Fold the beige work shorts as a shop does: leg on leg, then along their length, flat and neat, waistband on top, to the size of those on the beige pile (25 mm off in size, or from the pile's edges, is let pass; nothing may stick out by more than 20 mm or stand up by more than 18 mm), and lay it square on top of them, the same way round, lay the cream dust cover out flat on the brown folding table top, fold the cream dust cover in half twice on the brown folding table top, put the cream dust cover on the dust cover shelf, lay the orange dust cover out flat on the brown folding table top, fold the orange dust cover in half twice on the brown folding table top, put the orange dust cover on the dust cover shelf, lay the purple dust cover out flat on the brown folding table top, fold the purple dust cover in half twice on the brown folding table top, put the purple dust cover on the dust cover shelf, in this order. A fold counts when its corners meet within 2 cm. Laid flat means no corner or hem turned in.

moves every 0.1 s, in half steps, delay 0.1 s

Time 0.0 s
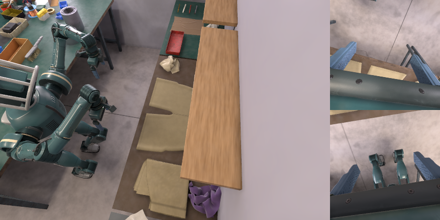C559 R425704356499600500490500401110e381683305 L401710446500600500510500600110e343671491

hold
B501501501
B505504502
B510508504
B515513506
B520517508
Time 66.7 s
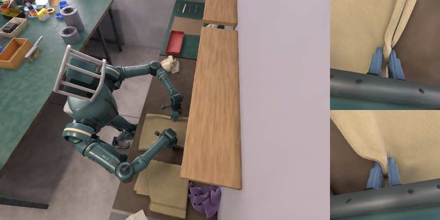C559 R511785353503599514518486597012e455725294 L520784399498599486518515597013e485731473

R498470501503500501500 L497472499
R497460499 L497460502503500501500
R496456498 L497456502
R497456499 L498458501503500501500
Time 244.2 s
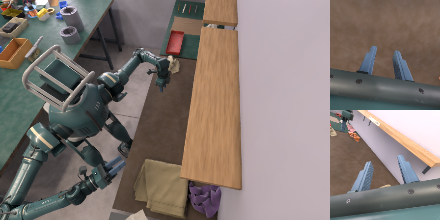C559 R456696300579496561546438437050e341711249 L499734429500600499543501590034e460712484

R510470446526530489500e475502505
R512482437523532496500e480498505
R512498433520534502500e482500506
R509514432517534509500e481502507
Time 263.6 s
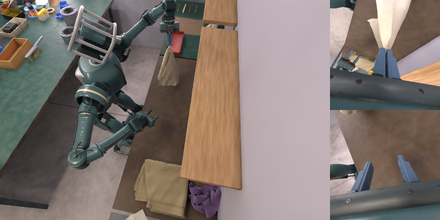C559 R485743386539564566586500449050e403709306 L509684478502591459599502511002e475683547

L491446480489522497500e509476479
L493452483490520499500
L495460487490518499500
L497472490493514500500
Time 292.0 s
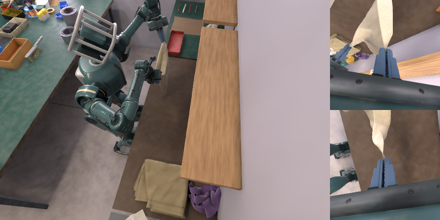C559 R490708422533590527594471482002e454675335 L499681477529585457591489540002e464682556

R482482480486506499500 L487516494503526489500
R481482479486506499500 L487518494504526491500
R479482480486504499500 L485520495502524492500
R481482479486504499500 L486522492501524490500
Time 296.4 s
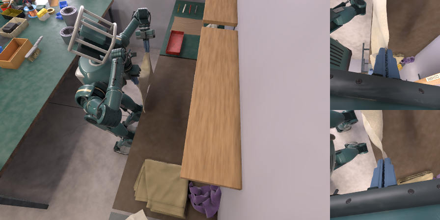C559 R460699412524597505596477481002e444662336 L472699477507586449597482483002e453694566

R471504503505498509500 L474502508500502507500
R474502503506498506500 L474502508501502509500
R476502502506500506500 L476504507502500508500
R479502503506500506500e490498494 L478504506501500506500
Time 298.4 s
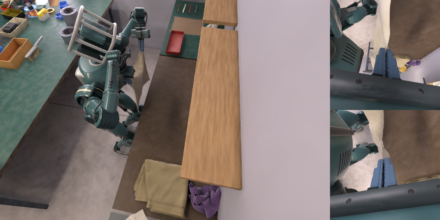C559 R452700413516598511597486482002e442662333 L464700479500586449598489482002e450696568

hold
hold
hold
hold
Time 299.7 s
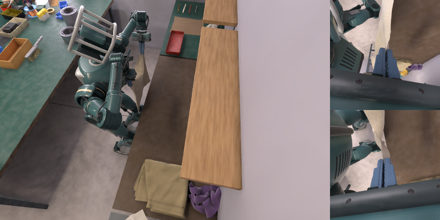C559 R452708413508599509598494481002e446666334 L464708479495587452598496482002e448698568

R506556499497500511500 L504556500507498508500
R512554497498500508500 L511554498507496505500
R519552496498498504500e513520499 L519552496507492500500
R527548494496498500500 L528550496506492499500
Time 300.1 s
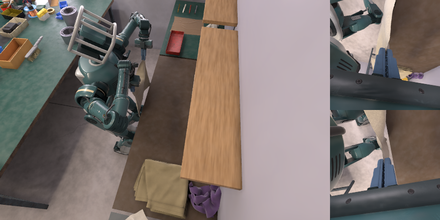C559 R455720413502600507598499482002e451671334 L466720479493589456599501485002e448700569

R533542493496498500500 L534546494506492499500e508500498
R537542492 L535544493504494500500
R539542491497498499500 L537540492503494498500
R537540492497498499500 L539540491504494500500
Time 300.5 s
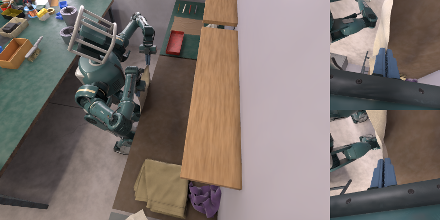C559 R462730411501600504599499483002e454677334 L474730477495591459599501489002e451701568

R538540494497498499500 L539540491506494499500
R540540493497498499500 L539540491506494499500
R539538491 L542538492503494498500
R541538490498498501500 L542538492503494498500
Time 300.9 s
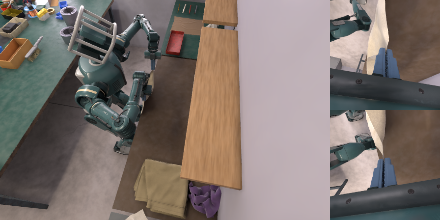C559 R471738410501600502599499485002e457682334 L483739476497592462600501494002e457702565

R542538489496498500500 L542538492504494500500
R542538489 L542538492504494500500
R542536492497498499500 L542538492506492499500
R542536492e509516504 L541536490506492499500
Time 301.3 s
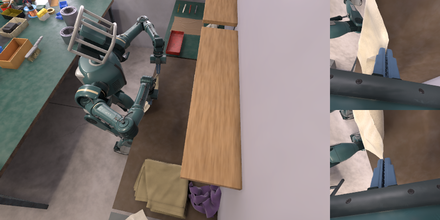C559 R480747408501600500599499486002e460688335 L492747474499594465600501499002e463704562

R542536492500498500500e508514507 L542534492506492499500
R543536494500496500500 L542534492507490500500e527504480
R544534493 L542536492507490500500e530500476
R545534490499498498500 L543534491509490499500
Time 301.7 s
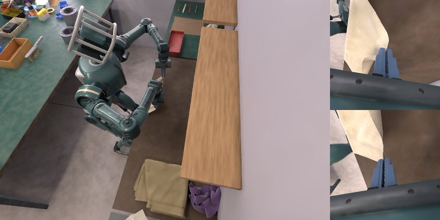C559 R490755406500600499599500488002e462691337 L501755472500596470600501505002e469705557

R543536491499496498500 L544534493509490499500
R543534491 L544534493507490500500
R543534491500498500500 L546534492507490500500
R545534490500496500500 L545534490509490499500
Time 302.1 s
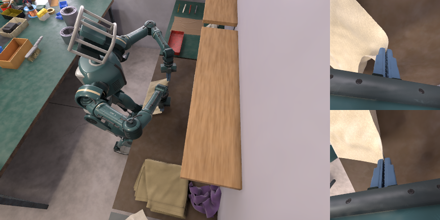C559 R499762405500600499600499491002e464696339 L511763471501597476599502513002e476707551

R545532490502496499500 L546532492509488499500
R545530490502496499500 L546530492509488499500
R545530490499496498500 L546530492509488499500
R548528491499496498500 L548528491509488499500
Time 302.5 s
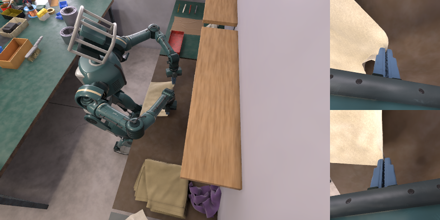C559 R509769402500600499600499494002e467701342 L521770469503599484598501522002e483709543

R550526490 L548526491508490502500
R550524490500498500500e513510523 L549524488508490502500e526504457
R550522490500498500500 L549524488507490500500e527498454
R551522492 L550522490507492500500e524506454
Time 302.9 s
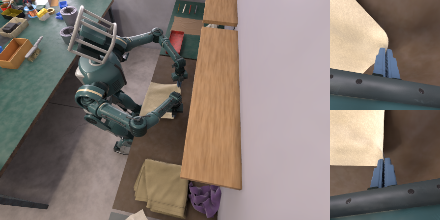C559 R520775400500600499600500496002e470704347 L532775467502599490596501529002e489710534

R549522493500498500500 L550520490508492502500e521510453
R551520492499496498500 L551522489508490502500e524508445
R551520489 L551522489508488502500
R554518490501498497500 L551520489508490502500
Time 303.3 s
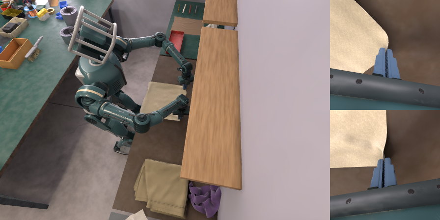C559 R531779399500600499600500498002e473708354 L543780464500600496593501536002e494712522

R552516491 L551516492507490500500
R547514489500498500500 L548512491506492499500
R541510490 L542512492
R531508494 L531510494
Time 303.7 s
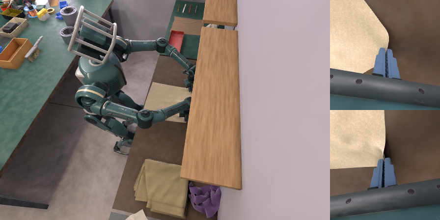C559 R542783397500600500600500499002e476713363 L554784463500600500591500541002e497715510

R523506496 L520504495500498500500
L511500498
hold
L500500500499500498500
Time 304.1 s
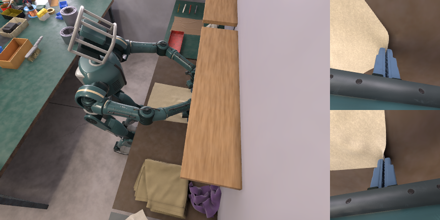C559 R544783396501600500600499499002e477714367 L556784462499600500591500542002e497716506

L500500500
hold
hold
R501502497 L501500502
L502502503
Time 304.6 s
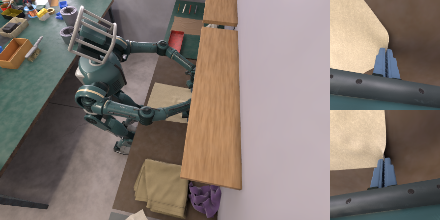C559 R545783396501600500600499499002e477714367 L556784462500600500591500542002e497716507

R500504496 L504502507
R501506495 L505502509
R501506495 L502502508
L500502504
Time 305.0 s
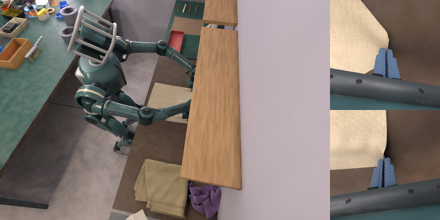C559 R545784395501600500600499499002e477714367 L557784464500600500591500542002e497716508

hold
hold
R500504500500500500538 L502500499500500500538
hold
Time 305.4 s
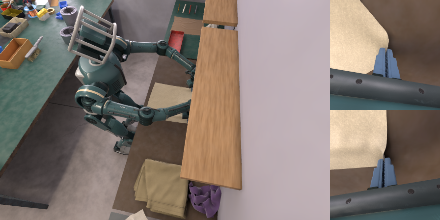C559 R545784395501600500600499499005e477714367 L557784464500600500591500542006e497716508

L500500500
hold
hold
hold
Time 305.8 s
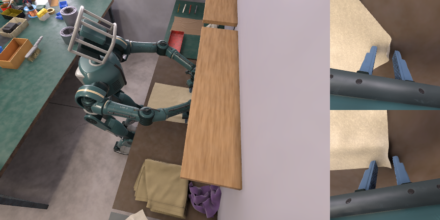C559 R545784395501600500600499499040e477714367 L557784464500600500591500542041e497716508

hold
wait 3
R501490497499502498500 L502492499502506499500
R501482497499504494500 L502482499502512496500
R501472497499506491500 L502470499503516494500
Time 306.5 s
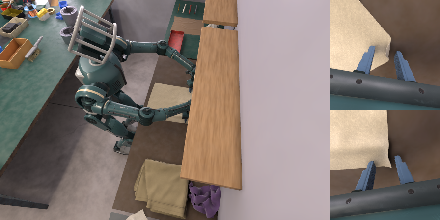C559 R545783395502600499600498498040e476713365 L557783464501600500592499539040e497715508

R499466498499506491500e497474474 L500466500503520494500
R500470500499506491500e493470476 L501472502502524492500
R500482500499506491500e496484481 L503482501501524490500
R501488502499506491500e496490486 L501486502499524491500e499486519
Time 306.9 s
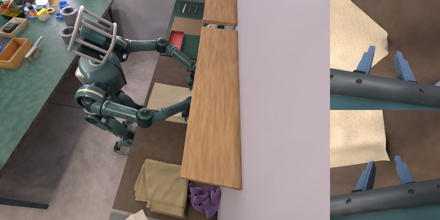C559 R545777395509600498599491493040e475708359 L557777464507600502597493524040e497712512

R501488502499508491500 L501486502499526491500
R499484503499508491500 L500486504499524491500
R498486501499506491500 L499488505501524490500
R497486499498506489500 L500484504501524490500
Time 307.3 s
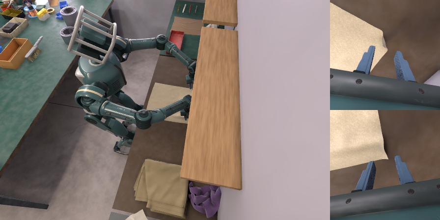C559 R545774395516599497598484488040e474705356 L558774465514599500599486506040e495709517

R498486501498506489500 L500484504499524491500
R498486501498506492500 L500486504499522491500
R499488503499506494500 L498490504500518493500
R499492503500504496500 L498492504500514496500
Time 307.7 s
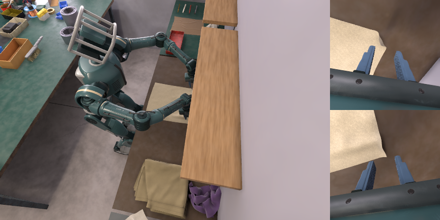C559 R544771395522597495596477484040e473703353 L557771466521598497597479489040e494708522

R498494501500504496500 L499494503500510496500
hold
R502498499500500500500
R502500499
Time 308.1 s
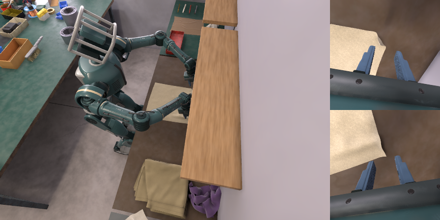C559 R544770395525597494595475482040e473702353 L557770466523597496596476483040e494708523

hold
L499500498500500500460
L495502496501500502500
L490506494500500504500
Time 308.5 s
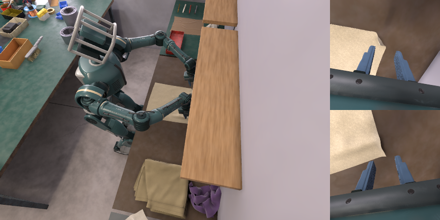C559 R544770395524597495595475482040e473703353 L557770466523597496596477483031e494708523

L486512492500500504500
L482514489500500504500
L481514488501500506500
L482514489502500508500
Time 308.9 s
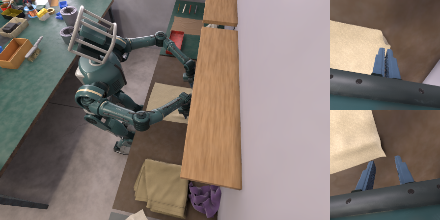C559 R544770395524597495595475482040e473703353 L554772464520598496597480483000e494709522

L484518488502500508500
L485520490501500509500
L490524494502500511500e504502484
L495524496503500512500e504508479
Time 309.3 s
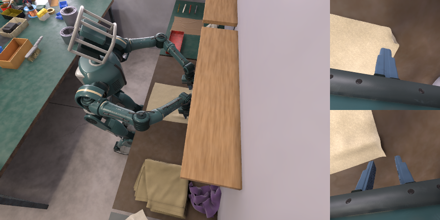C559 R544770395524597495595475482040e473702353 L550776462513599497598487483000e495710519

L499524498503500512500e507512475
L500526500502500511500
L504522500502500511500
L508518502503500512500
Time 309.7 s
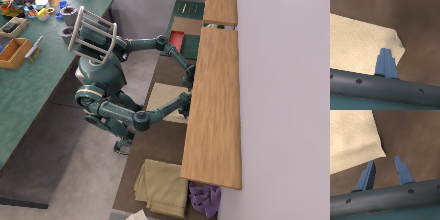C559 R544770395524597495595475482040e473703353 L550782461504600499598496483000e496713514

L512514505
L518506511
L521502513
L521500513
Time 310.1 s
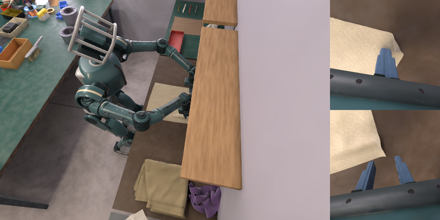C559 R544770395524597495595475482040e473703353 L553784463499600500598500482000e497715510

L520502514
L520502514
L520500514500500500500
L518500511
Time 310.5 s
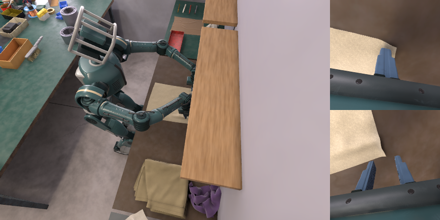C559 R544770395524597495595475482040e473703353 L558784466499600500598501482000e497715508

L514500508
L510500506
hold
L501500502
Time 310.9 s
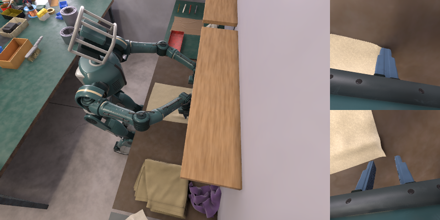C559 R544770395524597495595475482040e473703353 L560784468499600500598501482000e497716506

hold
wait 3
L500504500
L500510500
L500512500
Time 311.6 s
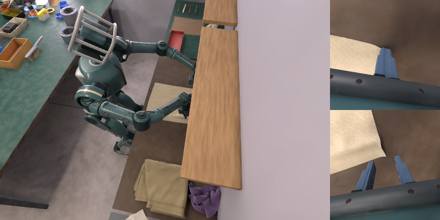C559 R544770395524597495595475482040e473703353 L560785468499600500598501482000e497716506

L500510500
L500512500
L500514500
hold
hold
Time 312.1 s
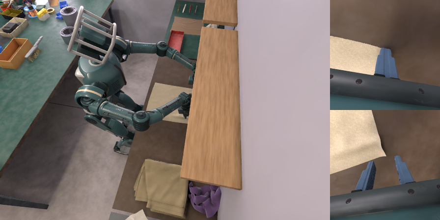C559 R544770395525597495595475482040e473703353 L560786468500600500598500482000e497717506

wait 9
L500512500
hold
L500514500
hold
hold
L500502500500500500530
L499500498
L496492498
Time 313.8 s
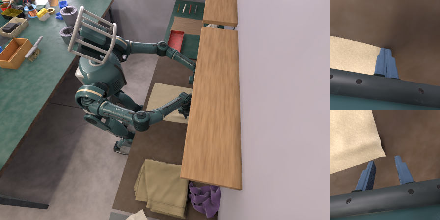C559 R544770395524597495595475482040e473703353 L560786468500600500598500482008e497717506

L495480499500502500500
L496474500499502494500
L496474500497500488500
L496476500497500488500
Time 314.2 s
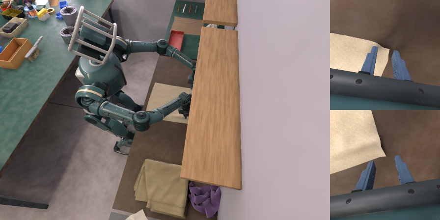C559 R544770395524597495595475482040e473703353 L559781468504600499598496482030e496714512

L496480500498500489500
L497486499498500492500
L497490499499500494500
L498494501
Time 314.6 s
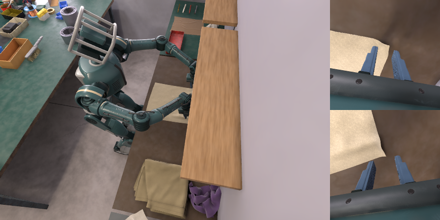C559 R544770395524597495595475482040e473703353 L558777468511599498598489482030e495712517

hold
hold
hold
L499502498500506500479
L499504498501512502500
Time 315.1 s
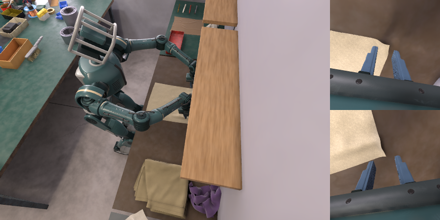C559 R544770395524597495595475482040e473703353 L558777468511599498598489481030e495712517

L501504497502518503500
L501504497503522505500
L499506498503524505500
L499506498501526506500
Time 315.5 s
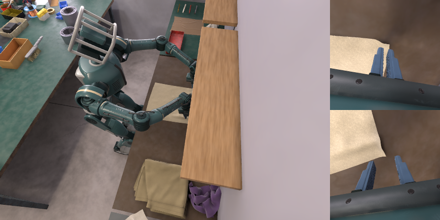C559 R544770395524597495595475482040e473703353 L558778467508600498594492467008e496713515

L499506498501526506500
L499506498503526505500
L499506498503526505500
L501506497503524505500
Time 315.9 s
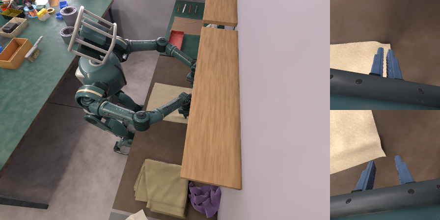C559 R544770395524597495595475482040e473703353 L558779467503600499586496449008e496714512

L502508499503522505500e500498484
L500510500502520503500e502498487
L500516500501512502500
L503522501
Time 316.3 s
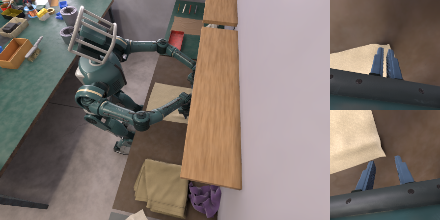C559 R544770395524597495595475482040e473703353 L558781467500600500577500436008e497714509

L503518501
L501512502
L500506500
hold
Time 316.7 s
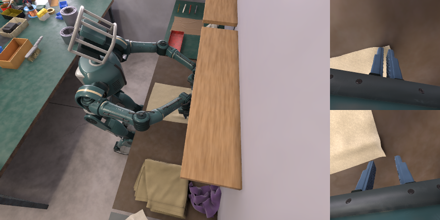C559 R544770395524597495595475482040e473703353 L558785467500600500577500436008e497716508

hold
L500500500
L500502500
L500506500
L500512500
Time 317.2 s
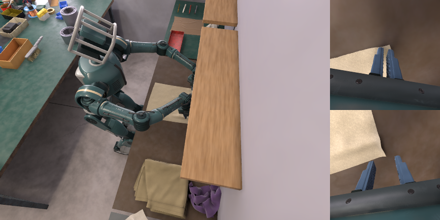C559 R544770395524597495595475482040e473703353 L558785467500600500577500436008e497716508

L500514500
L500516500
L500520500
L500522500
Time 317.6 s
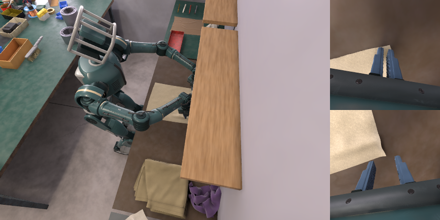C559 R544770395525597495595475482040e473703353 L559786467500600500577500436008e497717507

hold
hold
hold
L500524500
hold
L500522500
hold
hold
L500524500
hold
hold
L500522500
hold
hold
L500524500
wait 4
L500522500
hold
L500524500
hold
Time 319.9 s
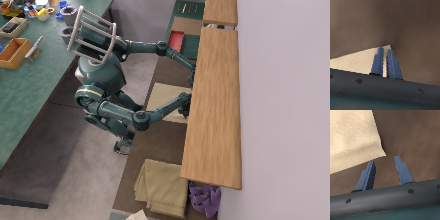C559 R544769395525597495595475482040e473703353 L559786467500600500577500436008e497717507

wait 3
L500522500
hold
L500524500
hold
hold
L501506502500496500522
L499508503500490500500
L499498503500482500500
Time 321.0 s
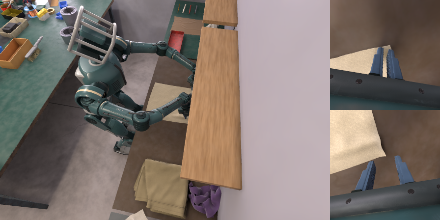C559 R544770395524597495595475482040e473703353 L559786467500600500579500438017e497717507

L496488505500476500500
L499482503498476497500
L501484502499476494500
L501488502498476492500
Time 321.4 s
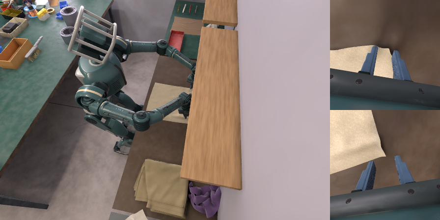C559 R544770395524597495595475482040e473703353 L558783468502600500588498453030e497715511

L500490500496476493500
L501488502496476493500
L500488500496476493500
L498490501499478494500
